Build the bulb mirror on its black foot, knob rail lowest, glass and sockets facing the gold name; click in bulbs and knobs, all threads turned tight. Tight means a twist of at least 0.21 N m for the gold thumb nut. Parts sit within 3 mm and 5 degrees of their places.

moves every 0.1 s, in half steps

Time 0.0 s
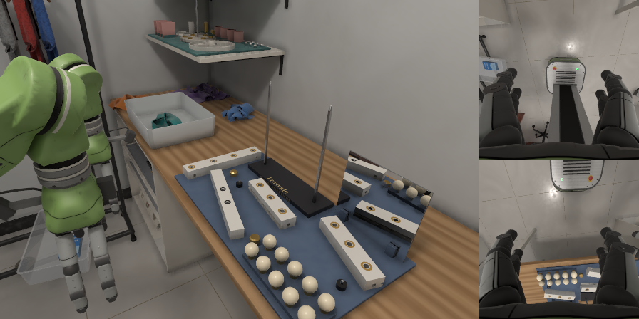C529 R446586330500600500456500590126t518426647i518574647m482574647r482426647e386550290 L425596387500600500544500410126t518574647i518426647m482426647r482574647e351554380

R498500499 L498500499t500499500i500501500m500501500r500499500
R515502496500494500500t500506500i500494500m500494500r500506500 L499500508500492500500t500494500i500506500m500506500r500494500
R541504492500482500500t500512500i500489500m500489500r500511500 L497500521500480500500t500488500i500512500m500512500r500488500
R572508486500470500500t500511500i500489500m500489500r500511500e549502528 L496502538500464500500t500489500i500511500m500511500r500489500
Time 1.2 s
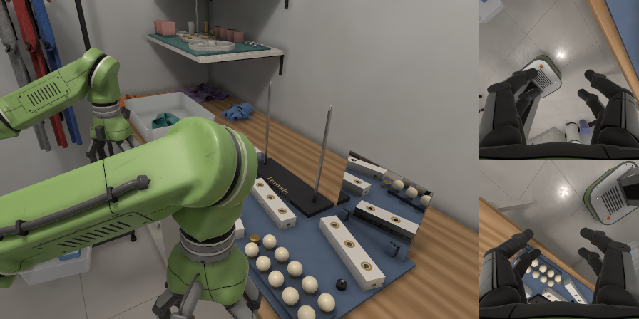C529 R494594307498600500401498515071t518454647i518541647m482541647r482459647e419546297 L423598418500600500599500488071t518546647i518459647m482459647r482541647e356557385

R541518413499436497500t500509500 L494504563501440498500t500491500
R524518408502438496500t500503500i500490499m500490499r500510499 L496504564501440498500t500498500i500510499m500510499r500490499
R508518403502438496500t500518497i500469492m500469492r500531492 L494504561502442501500t500481496i500531492m500531492r500469492
R498514411499448497500t500504500i500496500m500496500r500504500 L494502552502452501500t500495499i500506499m500506499r500494499
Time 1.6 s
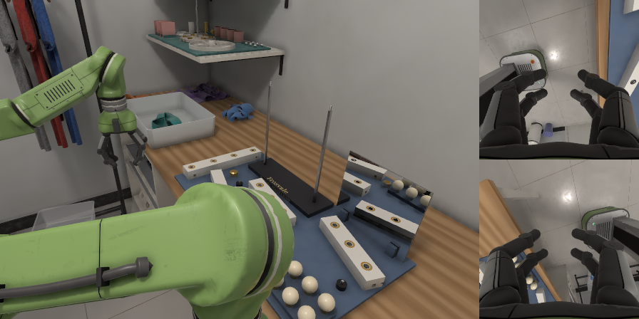C529 R499598287499600500405499470037t518468646i518521643m482521643r482479643e423545291 L423599431500600500595500532036t518531645i518479644m482479644r482521644e361559390

R494510431499462497500t500498501i500511502m500510502r500490502 L494500537502464501500t500502500i500490501m500490501r500510501
R494506460501476498500t500493501i500517503m500517503r500483503 L496500523500480500500i500482503m500482503r500518503
R496502485 L499500508501492498500
L497500501
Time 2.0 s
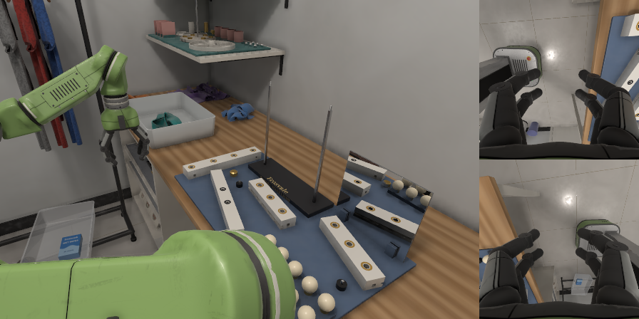C529 R498600280500600501410500456059t518462647i518537647m482537647r482463647e422545288 L422600435500600500590500544059t518538646i518463646m482463646r482537646e362559392

R497498501
Rm500501500r500499500
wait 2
R496498500 L496498498
hold
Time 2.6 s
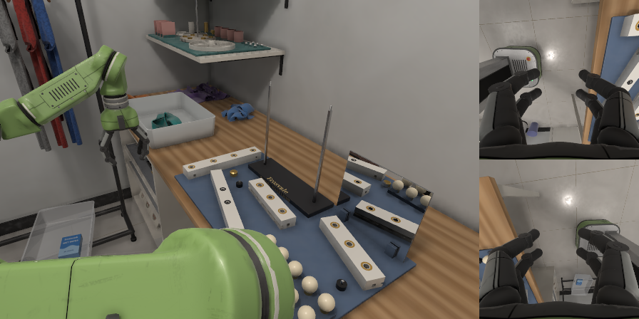C529 R498600280500600500410500456059t518462647i518538647m482538647r482462647e422545288 L422600435500600500590500544060t518538646i518462646m482462646r482538646e362560392

hold
hold
R498492499e502498501 L498494499e502492501
R498478499e502486501 L498480499e502478501
R498464499e502472501 L497464501e504468502
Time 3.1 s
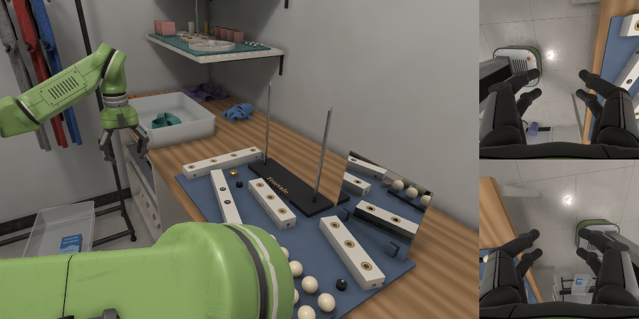C529 R498597280500600500410500456059t518462647i518538647m482538647r482462647e422544288 L422598435500600500590500544060t518538646i518462646m482462646r482538646e362557392

R497458501e502466501 L497458501e504464502
R497462501e502466501 L498462499e504466502
R498478499e499472502 L496478498e501474498
hold
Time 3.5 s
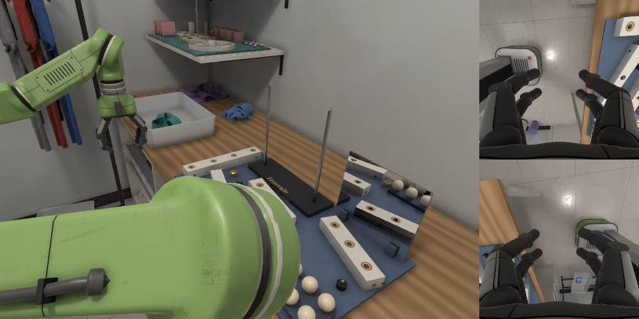C529 R498590280500600500410500456059t518462647i518538647m482538647r482462647e422537288 L422590435500600500590500544060t518538646i518462646m482462646r482538646e362550392

hold
Re499500502 Le502500501
hold
hold
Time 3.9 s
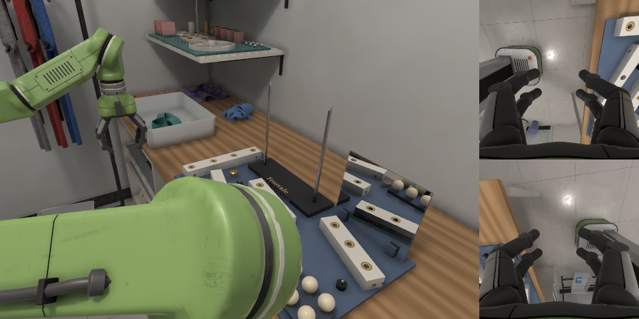C529 R498590280500600500410500456059t518462647i518538647m482538647r482462647e422536288 L422590435500600500590500544060t518538646i518462646m482462646r482538646e362550392

R496498500 L497500501 B502501501
B509502502
B518505504
B528507506
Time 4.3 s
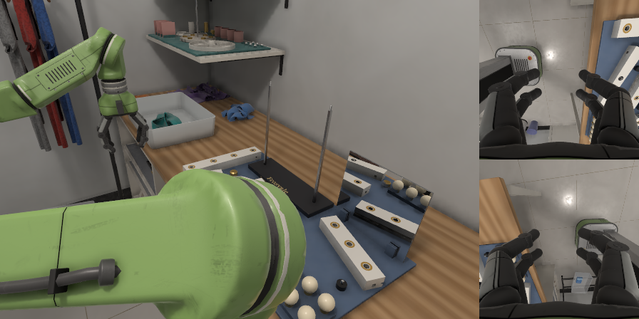C529 R500590283500600501410501456059t518462647i518538647m482538647r482462647e425536291 L423590437501600500589499545060t518538646i518462646m482462646r482538646e365550395

B535510508
L506504507499500502500 B542511509
B547513511
L499500502 B551514512
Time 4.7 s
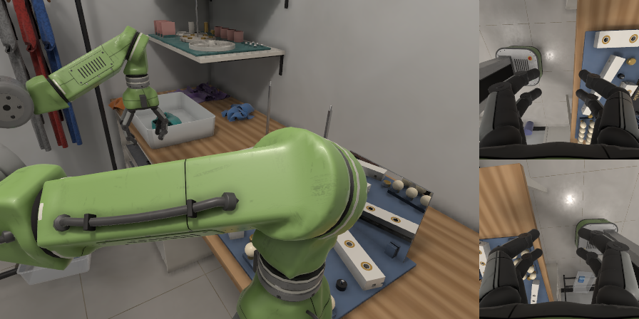C529 R516590300500600500412500453059t518462647i518538647m482538647r482462647e439536305 L435590452500600500588500547060t518538646i518462646m482462646r482538646e376550407

B553515512
B554515512
B553514512
B551514512
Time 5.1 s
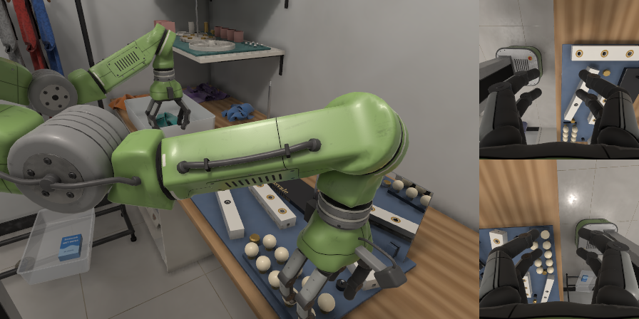C529 R535590322500600500413500450059t518462647i518538647m482538647r482462647e458536324 L448590471500600500586500550060t518538646i518462646m482462646r482538646e391550424

B547513511
B541511510
B534509508
B527507506
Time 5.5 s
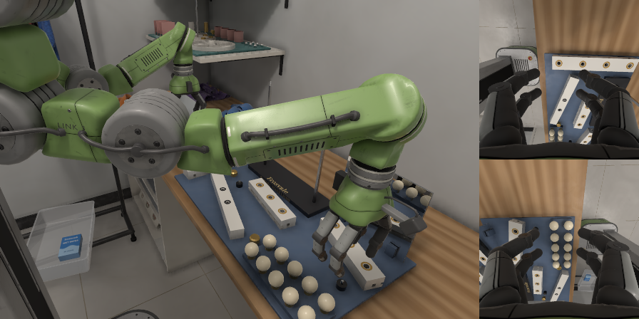C529 R549591341500600500415500447059t518462647i518538647m482538647r482462647e472536340 L458591487500600500585500553060t518538646i518462646m482462646r482538646e402550438

B518505504
B509503502
hold
hold
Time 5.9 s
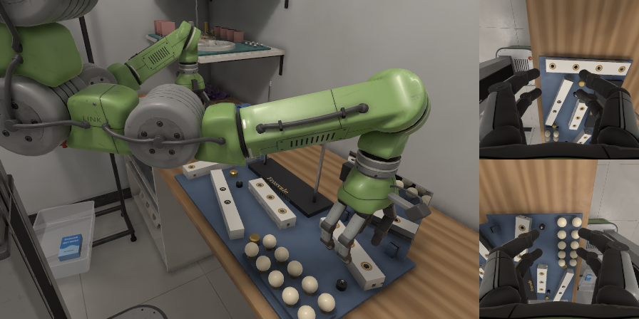C529 R553590346500600500415500447059t518462647i518538647m482538647r482462647e475536345 L461591491500600500584500554060t518538646i518462646m482462646r482538646e405550442

hold
hold
hold
hold
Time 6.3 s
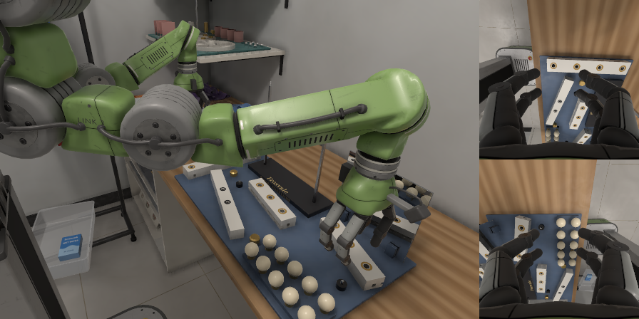C529 R552590345500600500415500447059t518462647i518538647m482538647r482462647e476536345 L460590491500600500584500554060t518538646i518462646m482462646r482538646e405550442

hold
hold
hold
R497500498 L497500498
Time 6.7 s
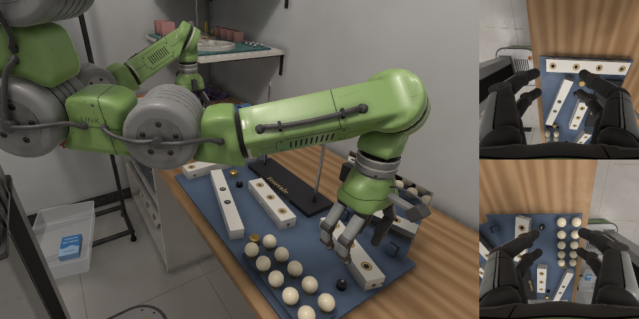C529 R552590345500600500415500447059t518462647i518538647m482538647r482462647e476536345 L460590491500600500584500554060t518538646i518462646m482462646r482538646e405550442

R498510499e502512501 L498510499e503512502
R499526502e502528501 L500526500e502528501
R499536502e502538501 L499536502e502536501
R500530500e502534501 L499532502e502532501
